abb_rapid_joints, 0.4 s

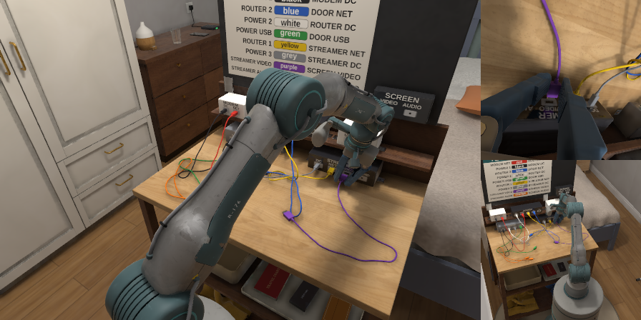R joints 23 44 74 17 62 -21, 667 -204 30, 11 24 -97, 16 95 25, 19. Torso joints 22. Base. Camera -169 -275 645, 74 37 -56, 41 -91 -5
MoveAbsJ [23.3,44.5,74.1,17.1,62.0,-21.4], vmax, fine, tool0;
g_MoveTo 18.5;
Set_torso [22.2];
Set_base [0.0,0.0,0.0];

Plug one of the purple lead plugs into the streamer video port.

MoveAbsJ [23.2,45.0,73.1,17.0,62.4,-21.2], vmax, fine, tool0;
g_MoveTo 9.4;
Set_base [0.1,0.0,0.0];
